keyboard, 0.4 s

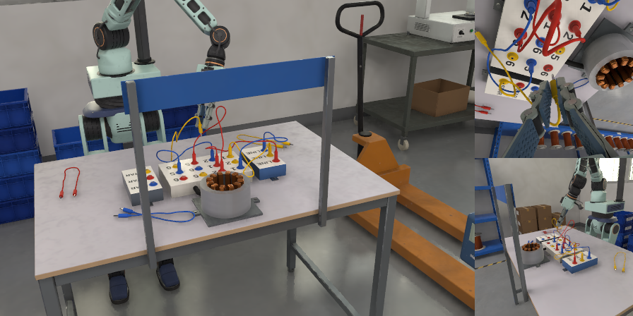R -128 537 1482, -23 88 -41, 89 2 -46, 11. Base. Camera 1546, -1 41 91, 100 3 0

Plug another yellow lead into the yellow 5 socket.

> d8 f38 s12 k4 q3 j2 x11
